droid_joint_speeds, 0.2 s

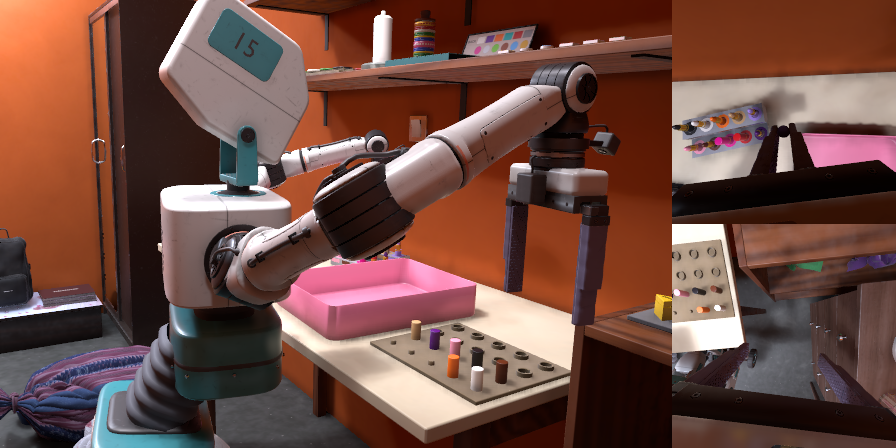R joints 155 64 -129 82 -68 115 -167, 389 -470 246, 0 0 -100, 0 -100 0, 128. L joints 117 56 -102 74 87 -85 37, 604 451 171, 39 14 -91, 35 -94 1, 19. Torso joints 217. Base. Camera -87 -1075 463, 30 94 -17, 95 -30 2

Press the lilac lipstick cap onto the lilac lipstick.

[0.00, 0.00, 0.00, 0.00, 0.00, 0.00, 0.00, 0.00, -0.21, -0.13, 0.08, -0.91, -0.04, 0.14, -0.63, 1.00, 0.000, 0.000, 0.000, 0.00]
